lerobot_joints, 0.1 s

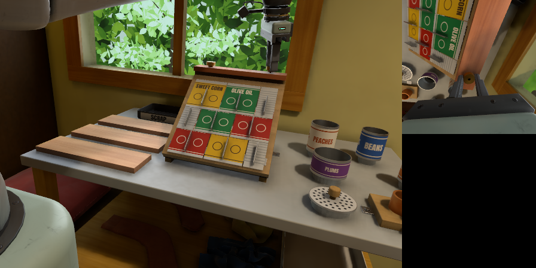R joints 17 69 9 21 -9 80 -126, 781 -206 253, 18 -6 -98, 91 39 14, 26. Torso joints 576. Base. Camera -46 -257 326, 90 27 -34, 31 -95 6
{"j1.pos": 17.0, "j2.pos": 68.7, "j3.pos": 9.0, "j4.pos": 20.5, "j5.pos": -9.0, "j6.pos": 80.2, "j7.pos": -126.4, "grip.pos": 24, "t1.pos": 575.8, "forward.pos": 0.0, "left.pos": 0.0, "turn_left.pos": 0.0}

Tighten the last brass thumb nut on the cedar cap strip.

{"j1.pos": 16.8, "j2.pos": 68.2, "j3.pos": 6.9, "j4.pos": 21.6, "j5.pos": -6.7, "j6.pos": 79.4, "j7.pos": -101.5, "grip.pos": 0, "t1.pos": 575.6, "forward.pos": 0.1, "left.pos": 0.0, "turn_left.pos": 0.0}
